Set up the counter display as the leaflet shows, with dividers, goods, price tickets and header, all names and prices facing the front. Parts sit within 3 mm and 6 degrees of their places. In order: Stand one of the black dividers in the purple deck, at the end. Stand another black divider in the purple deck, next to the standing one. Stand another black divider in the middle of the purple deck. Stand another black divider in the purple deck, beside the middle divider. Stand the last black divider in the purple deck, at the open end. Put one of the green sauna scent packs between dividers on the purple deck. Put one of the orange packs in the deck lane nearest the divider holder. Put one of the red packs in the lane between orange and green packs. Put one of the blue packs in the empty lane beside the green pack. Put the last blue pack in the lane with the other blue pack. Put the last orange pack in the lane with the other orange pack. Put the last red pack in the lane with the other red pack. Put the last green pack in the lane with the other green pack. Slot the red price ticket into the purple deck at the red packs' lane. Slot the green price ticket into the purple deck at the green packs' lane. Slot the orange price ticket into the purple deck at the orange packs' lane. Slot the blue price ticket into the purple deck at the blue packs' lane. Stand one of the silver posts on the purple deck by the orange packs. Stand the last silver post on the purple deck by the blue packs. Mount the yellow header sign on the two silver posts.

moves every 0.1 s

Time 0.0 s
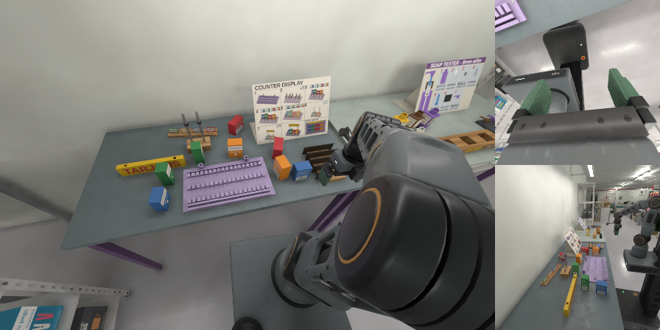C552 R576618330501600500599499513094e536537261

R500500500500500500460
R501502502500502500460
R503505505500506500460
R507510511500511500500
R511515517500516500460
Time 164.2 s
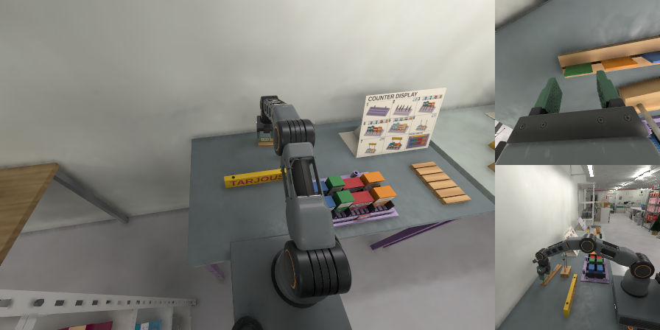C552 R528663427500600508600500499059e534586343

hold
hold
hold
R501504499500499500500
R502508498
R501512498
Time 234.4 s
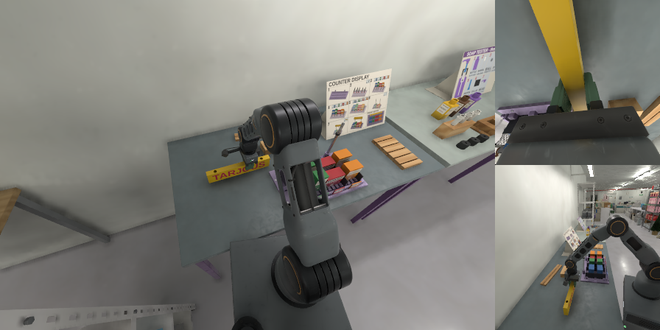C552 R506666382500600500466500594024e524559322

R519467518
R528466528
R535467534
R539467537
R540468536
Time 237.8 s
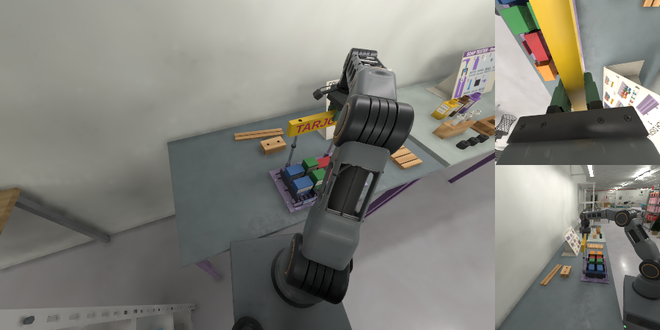C552 R589610396501600500466500594024e558554317

R501505499
R500506500
R499508500
R500510500
R500512500
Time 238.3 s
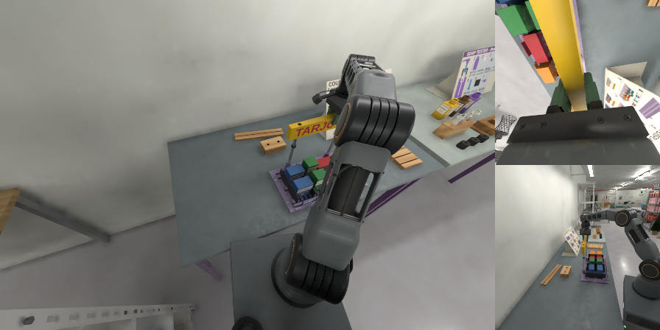C552 R589614396501600500466501594024e558554317

R500515500
R500518500
R500519500
R500519500
R500515500
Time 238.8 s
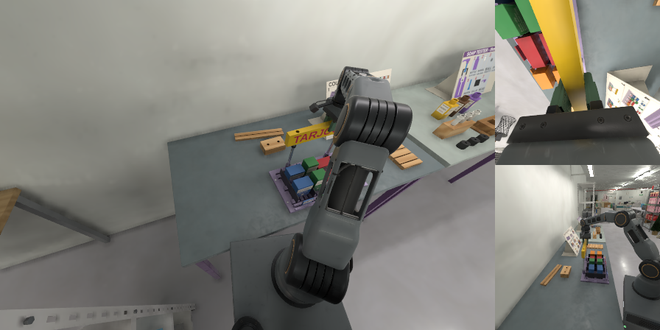C552 R589624396501600500466501594024e559555318

R500511500
R500506500
R500504500
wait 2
R500500500500500500500
hold
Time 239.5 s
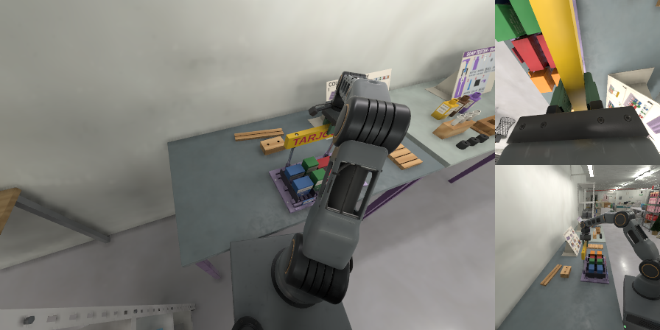C552 R589627396500600500466500594024e559556319

hold
hold
R500500500500500500510
R500500500500500500508
hold
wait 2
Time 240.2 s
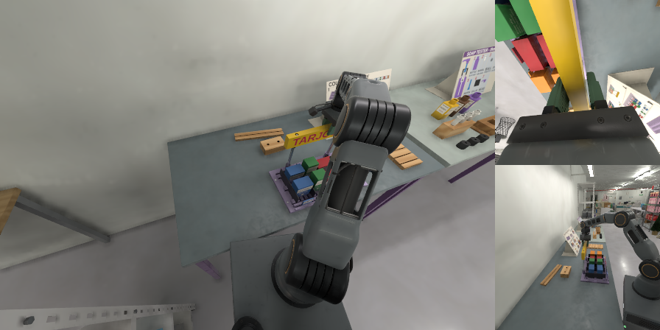C552 R589627396500600500466500594032e559555319

hold
R500498500
R500493500
R500482500
R500466500
R502455497500501500540
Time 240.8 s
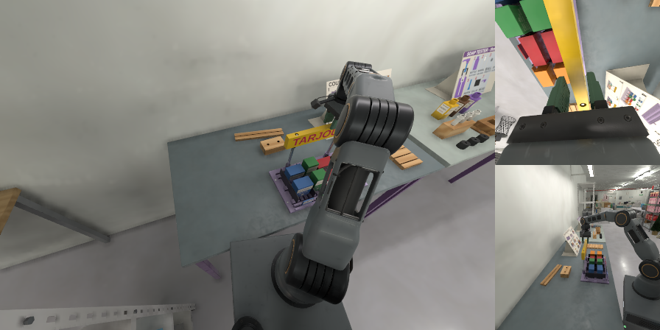C552 R589619396500600500466500594032e559554317

R505454489500504500540
R509462478500510500540
R515477463500517500540
R520491451500522500540
R524499444499525500540
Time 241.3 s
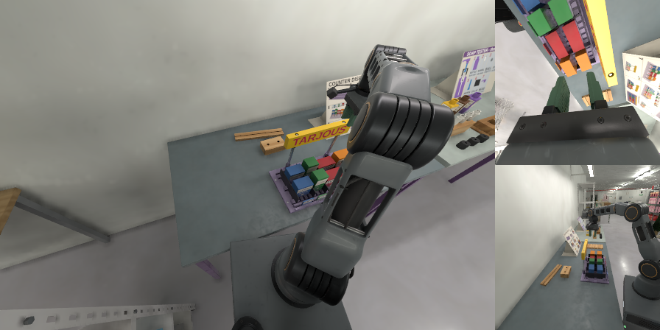C552 R597603378500600500493500600034e558546304

R525501443499526500540
R525502443500526500540
R523503445500525500540
R521503450499522500538
R516505461499517500500
